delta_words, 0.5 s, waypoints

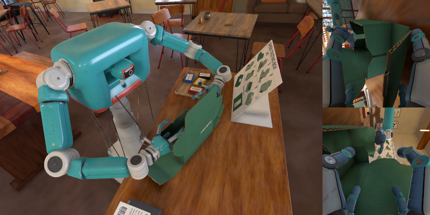R 8 603 504, 65 7 75, 56 -71 -42, 94, tips 0 -54 123, 54 0 123, 0 53 124, -54 0 123. L 168 646 702, -59 43 -69, -34 64 69, 126, tips 0 75 122, 73 0 123, 0 -73 123, -75 0 122. Base. Camera 719, -6 67 74, 100 8 0

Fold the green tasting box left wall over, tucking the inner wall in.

R left 1 down 11 tipaway 1 open 4t500497500i500500500m500500500r493500498 L left 23 up 34 near 28 tipnear 4 tipleft 4t500496502i500500500m500500500r504500502
